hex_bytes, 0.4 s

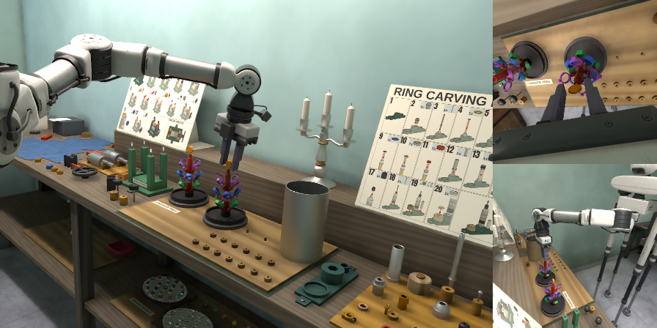R -26 287 1036, -15 98 12, 75 19 -63, 30. Camera 461, 2 27 96, 100 -7 0

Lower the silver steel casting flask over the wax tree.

7FE9486517AF7F27E45C9
